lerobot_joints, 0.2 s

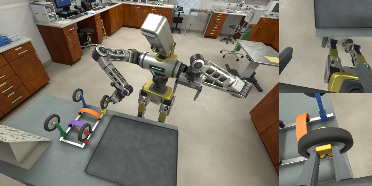R joints 114 23 -132 119 -96 99 -14, 384 -247 188, 16 -72 -67, -98 -22 0, 23. L joints 117 65 -73 128 -53 113 -107, 266 240 388, 0 0 -100, 0 -100 0, 110. Torso joints 477. Base. Camera 882 248 883, -67 -32 -67, -47 88 5
{"right_j1.pos": 114.0, "right_j2.pos": 22.7, "right_j3.pos": -131.8, "right_j4.pos": 118.5, "right_j5.pos": -96.1, "right_j6.pos": 98.6, "right_j7.pos": -13.9, "right_grip.pos": 21, "left_j1.pos": 117.2, "left_j2.pos": 65.0, "left_j3.pos": -73.1, "left_j4.pos": 128.1, "left_j5.pos": -52.7, "left_j6.pos": 113.3, "left_j7.pos": -107.0, "left_grip.pos": 100, "t1.pos": 477.2, "forward.pos": 0.0, "left.pos": 0.0, "turn_left.pos": 0.0}

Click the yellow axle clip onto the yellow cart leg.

{"right_j1.pos": 113.5, "right_j2.pos": 22.8, "right_j3.pos": -132.2, "right_j4.pos": 118.4, "right_j5.pos": -96.7, "right_j6.pos": 98.3, "right_j7.pos": -13.8, "right_grip.pos": 0, "left_j1.pos": 117.2, "left_j2.pos": 65.0, "left_j3.pos": -73.1, "left_j4.pos": 128.1, "left_j5.pos": -52.7, "left_j6.pos": 113.3, "left_j7.pos": -107.1, "left_grip.pos": 100, "t1.pos": 477.2, "forward.pos": 0.0, "left.pos": 0.0, "turn_left.pos": 0.0}
